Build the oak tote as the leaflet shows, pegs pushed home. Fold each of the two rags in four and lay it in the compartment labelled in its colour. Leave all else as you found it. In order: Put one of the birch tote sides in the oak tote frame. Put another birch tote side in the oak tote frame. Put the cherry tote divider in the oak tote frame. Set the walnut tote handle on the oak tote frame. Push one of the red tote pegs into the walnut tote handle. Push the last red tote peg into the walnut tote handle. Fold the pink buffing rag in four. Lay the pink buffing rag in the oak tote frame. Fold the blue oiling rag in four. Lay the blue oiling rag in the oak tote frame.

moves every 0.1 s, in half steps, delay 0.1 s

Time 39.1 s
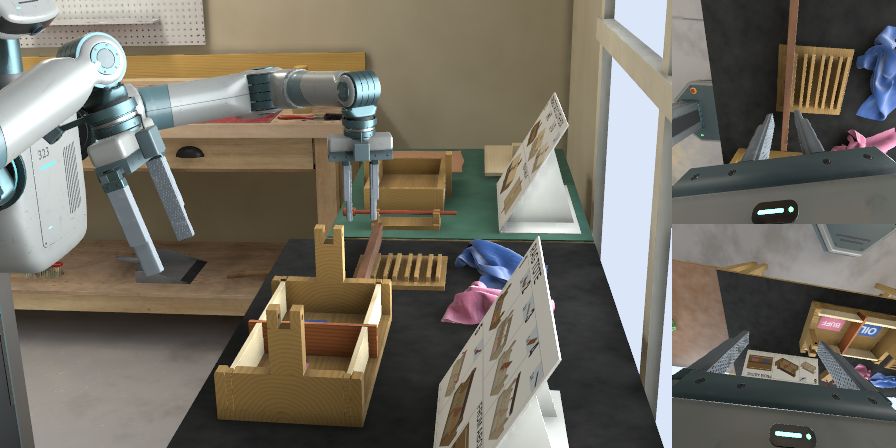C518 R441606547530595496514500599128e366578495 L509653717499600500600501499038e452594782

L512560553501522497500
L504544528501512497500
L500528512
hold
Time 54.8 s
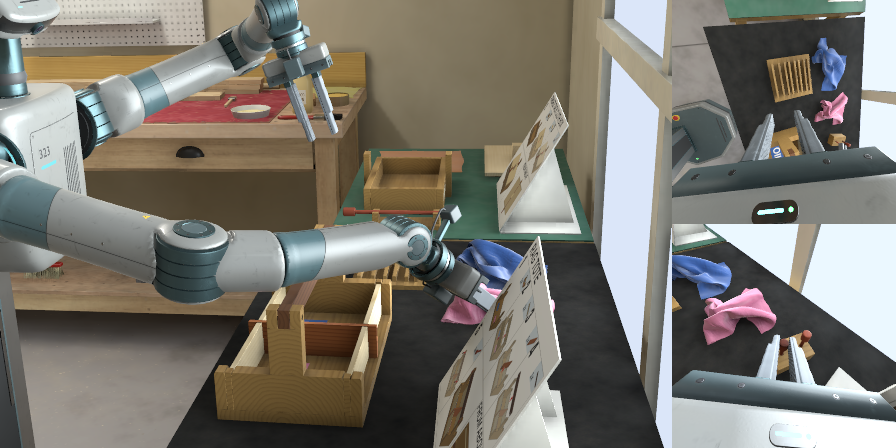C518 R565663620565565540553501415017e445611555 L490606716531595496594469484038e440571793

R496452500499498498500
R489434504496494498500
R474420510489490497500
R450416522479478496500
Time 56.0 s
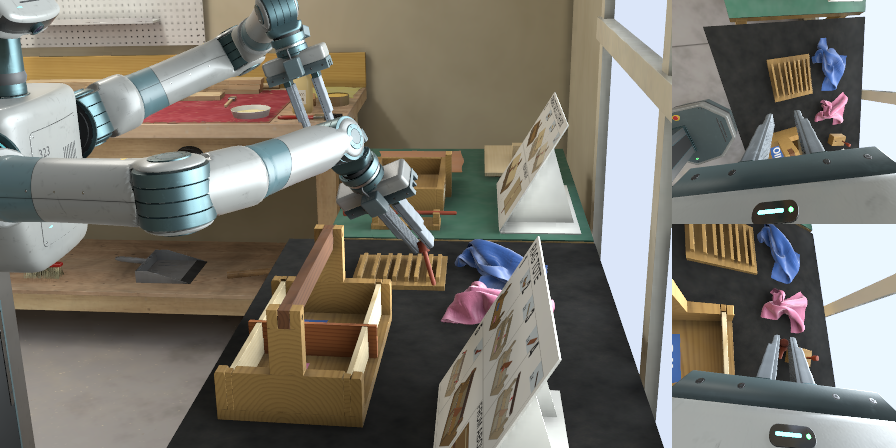C518 R528635638553580529585453475017e442580549 L490606716531595496594469484038e440571793

R360458562431434489500
R362460561430434490500
R362462561430434490500
R363468562430434490500
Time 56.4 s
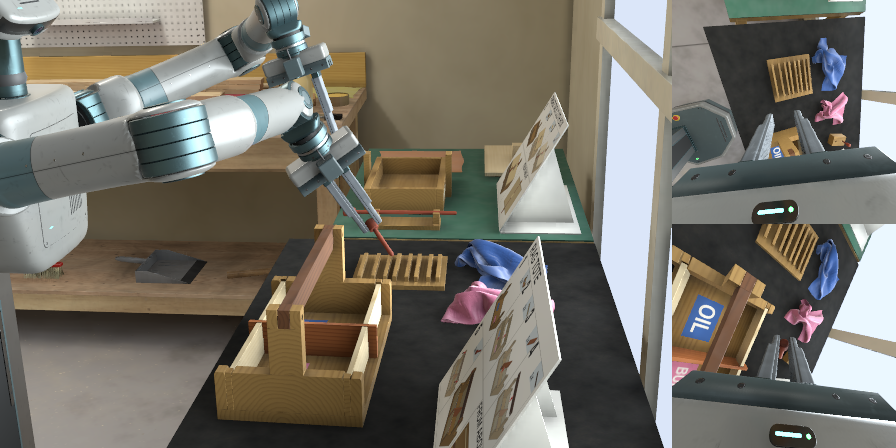C518 R508630647551584518582446520017e442568554 L490606716531595495594469484038e440571793

R365474561431434489500e505406601
R366484563431434489500e503408614
R366494560431436489500
R366510560431436489500
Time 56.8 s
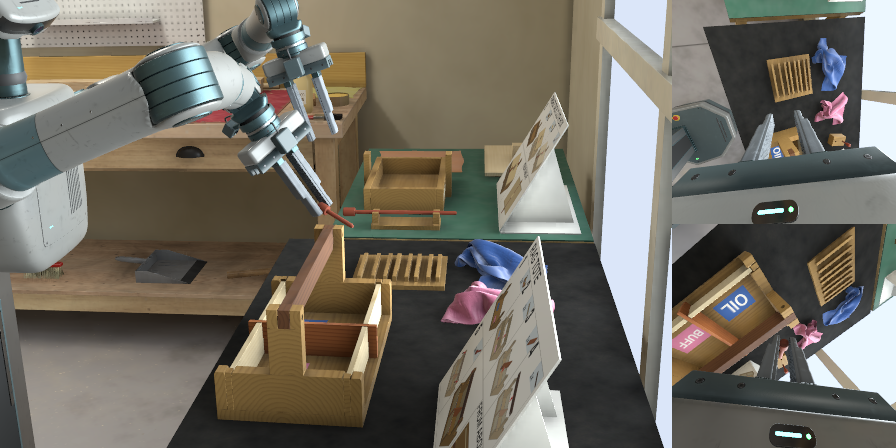C518 R487626657553585504562458567017e443552569 L490606716531595496594469484038e440571793

R373522559433438488500
R386542554440444488500
R404556546448452490500
R436566532462464494500
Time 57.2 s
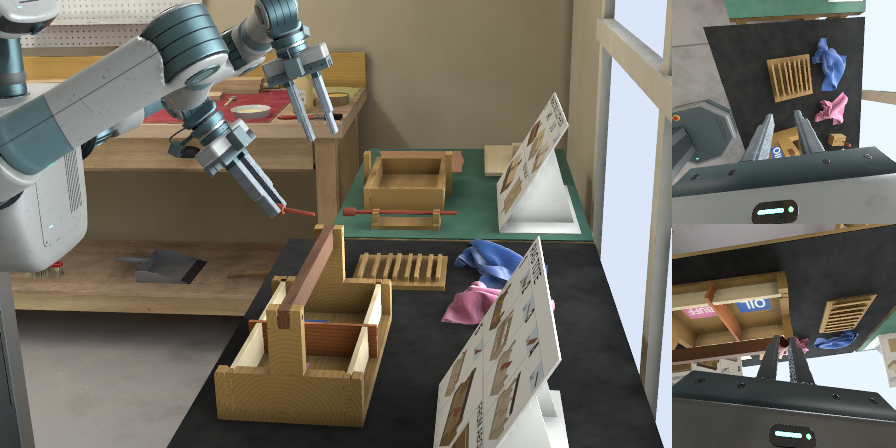C518 R467630667560580493531485594017e443542593 L490606716531595495594469484038e440571793

R465566520473474497500
R495552507486484499500e509524543
R513534499493492500500e507518517
R520516498
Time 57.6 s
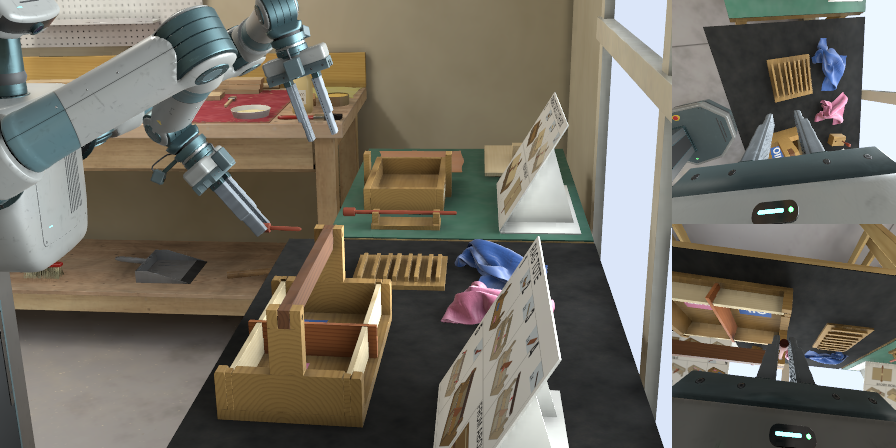C518 R461640670563577490517499599017e444544609 L490606716531595495594469484038e440571793

R517506497
R510500497
hold
hold
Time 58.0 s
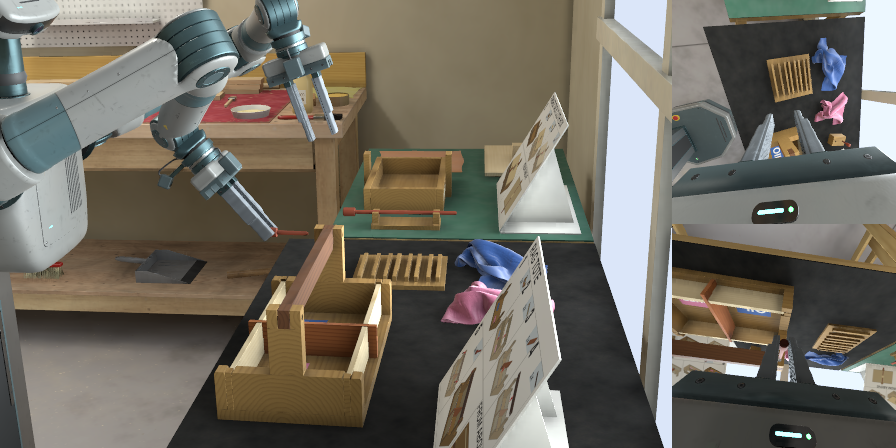C518 R464642670563577490516500599017e445545608 L490606716531595495594469484038e440571793

hold
R501498497
R505498497500498500500
R511498496
R515498494
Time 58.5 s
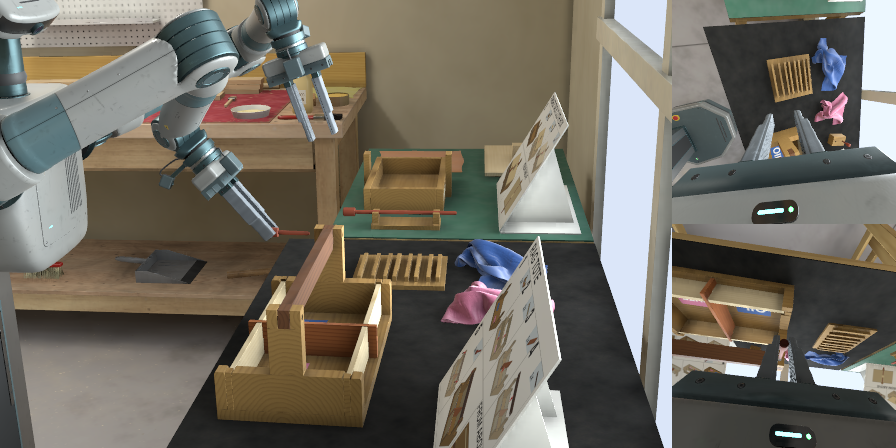C518 R465642670563577490516500599017e445546608 L490606716531595495594469484038e440571793

R517498493500498500500
R517498493
R522498494
R530498492
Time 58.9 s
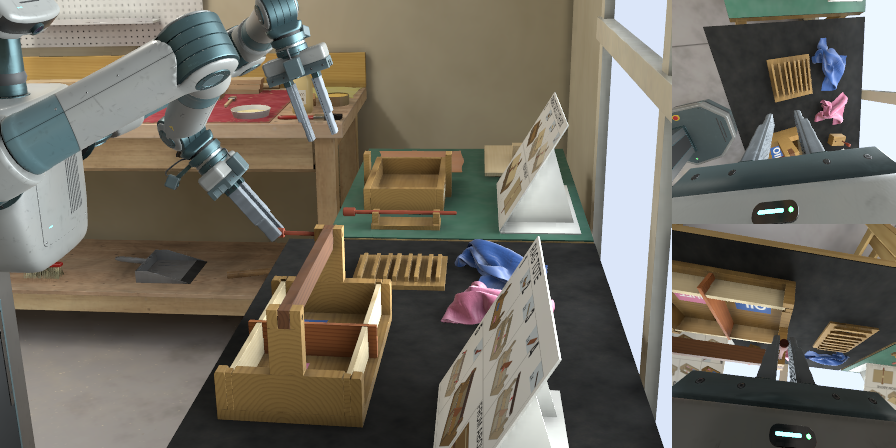C518 R469642669563577490515500599017e445546605 L490606716531595495594469484038e440571793

R541498491
R547498489
R551498489
R550498490
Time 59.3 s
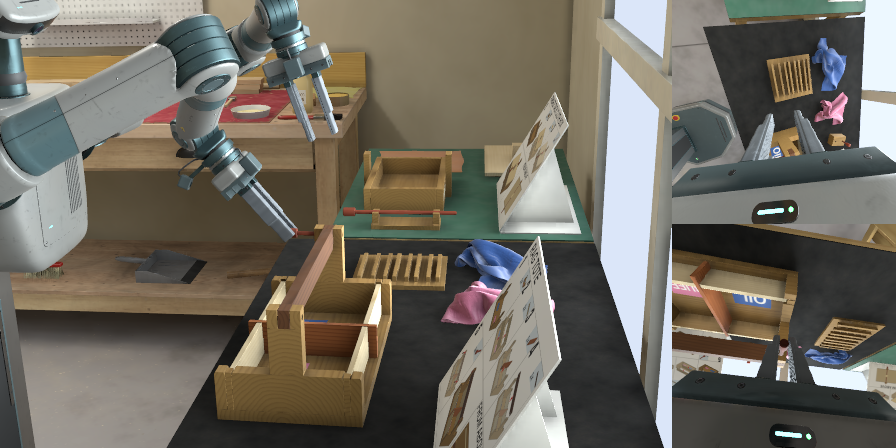C518 R476642668563577490515500599017e446547602 L490606716531595495594469484038e440571793

R541498491
R528498493
R518496495
R511496496
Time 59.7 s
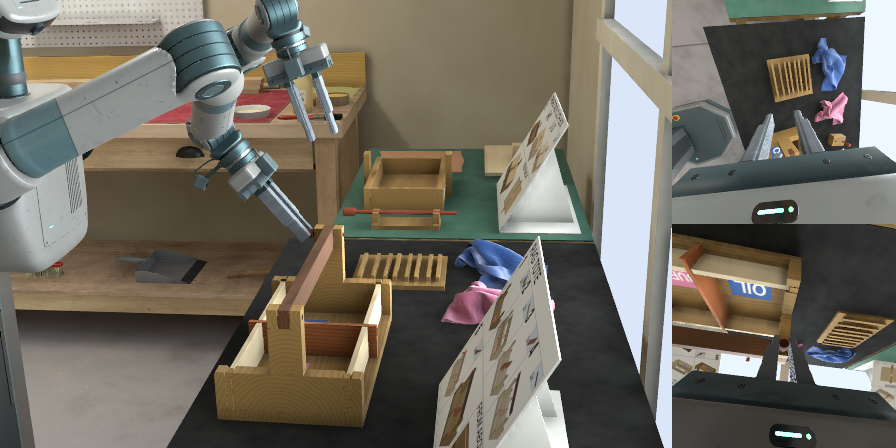C518 R482642667563577490515500599017e446549599 L490606716531595495594469484038e440571793

hold
hold
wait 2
R499498498500500500500
hold
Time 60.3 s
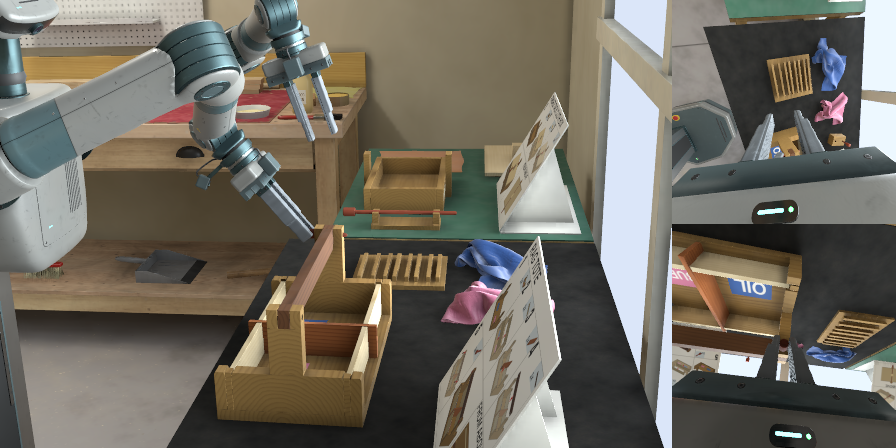C518 R482642667562578490515500599017e446549599 L490606716531595495594469484038e440571793

hold
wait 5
R499498498500500500518
hold
hold
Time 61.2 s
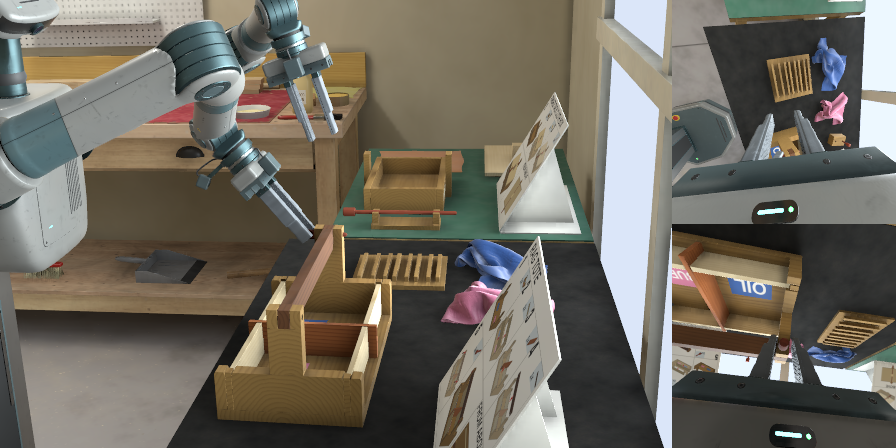C518 R483642667562578490515500599035e446549599 L490606716531595495594469484038e440571793

hold
R495496499 L498498497
R488492500 L505504485497496499500
R482484501501500497500 L520512470493494500500
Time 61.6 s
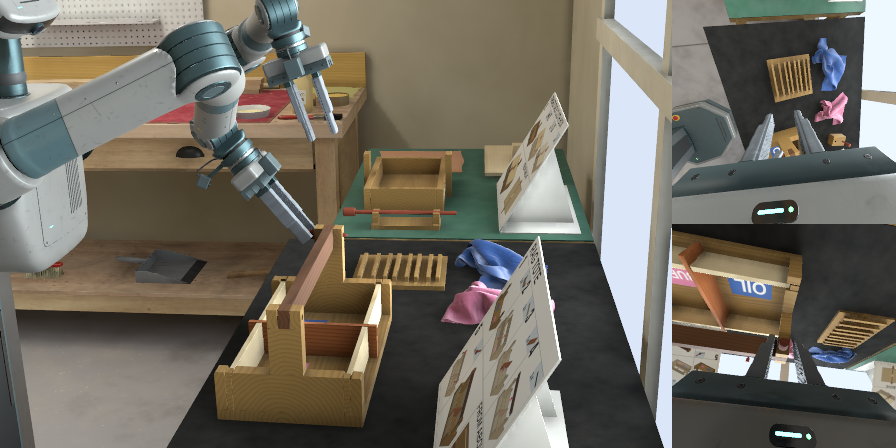C518 R482642667562578490515500599035e446548599 L490606716531595495594469484038e440571793

R472466500 L540524445485488502500
R463448491500500500500 L560536420478484501500
R461430467 L581546392470478501500
R463422438500500504500 L594556375466474501500
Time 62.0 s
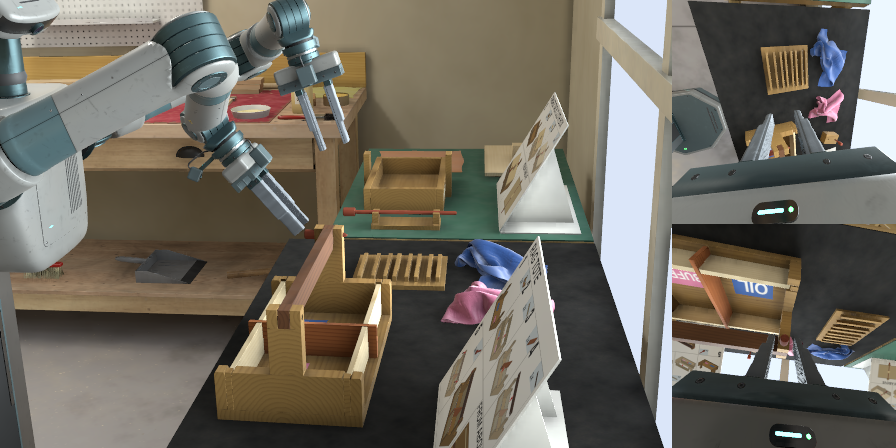C518 R477635666563577491515500599035e444543597 L499611705530595488595469495038e446574787

R469426398502500508500 L603560363463472500500e565546424
R476434366501500511500 L606562359462472501500e561548421
R480444341502500512500 L608562358461472500500
R482450331502500512500e422486312 L607560361461472500500
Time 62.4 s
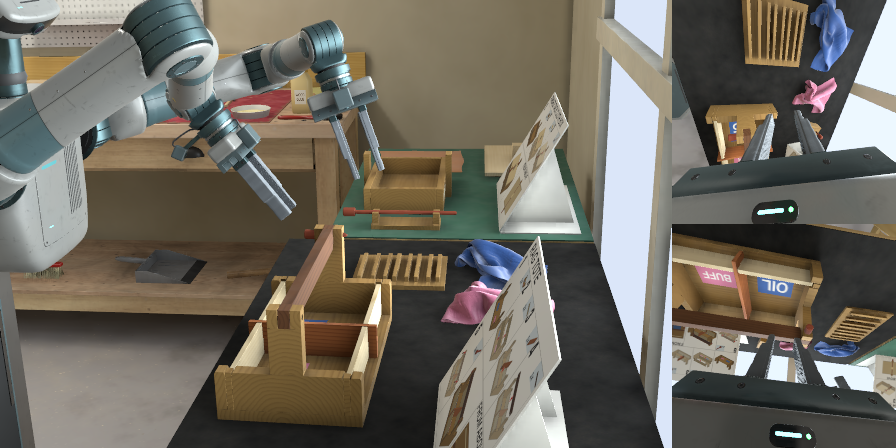C518 R474624647559580491514500599035e436536575 L516621683532591474595472516038e457581774

R480452327502502512500 L608560362461472500500
R480454327501502513500 L609560364461472500500
R480454327501500513500 L609560364461472500500
R480456325501500513500e377532333 L609560364460470498500
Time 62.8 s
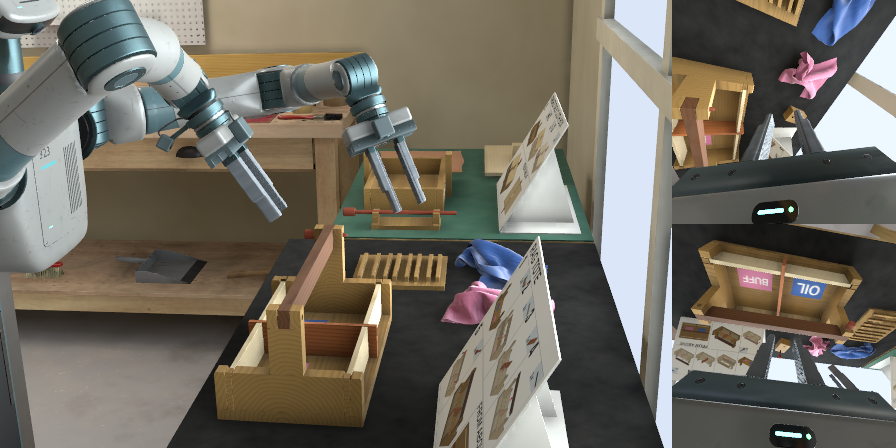C518 R471616619553584493515500599035e420537543 L534632661536584460591478536038e465591759

R480454325501500513500e371540348 L611558363460470498500
R480454325501502513500e370546365 L609558364460470498500
R480454327500502512500e374556381 L608556367461472500500
R481454329500502512500e379558397 L605556373462472499500
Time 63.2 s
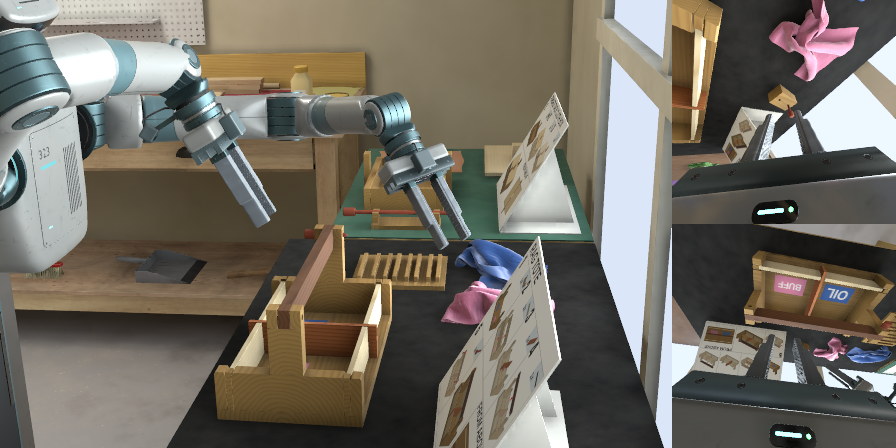C518 R468609590547588494515499599035e398544519 L552642639543575449583489554038e471603739

R481454329500500512500e387560415 L596554385467476498500
R481454329501500513500e398558430 L581554403474478499500
R481454329501500513500e410556443 L561548429481486499500
R481452329501500513500e421550455 L544540452487490498500
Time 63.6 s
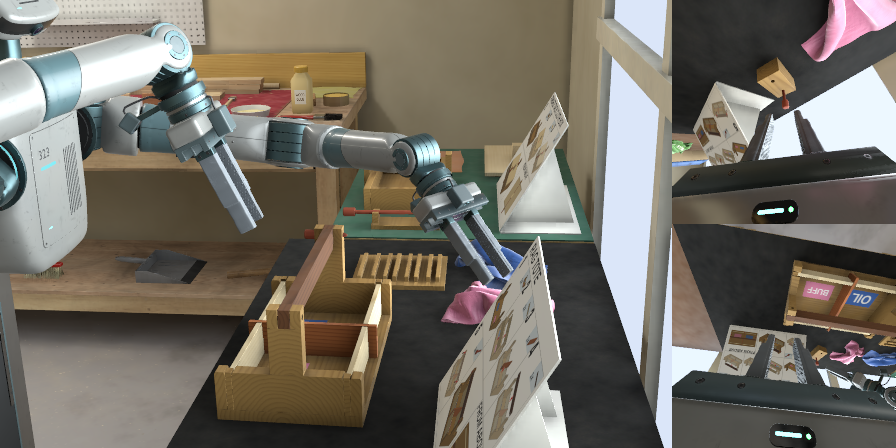C518 R466603565541591495514499599035e384551508 L566650623548567444577498564038e472609723

R482452331500500512500e434542466 L526530473
R481454334500502512500e449534476 L515520487
R483456346499502510500e465526483 L506508494
R485462366499502510500e479514491
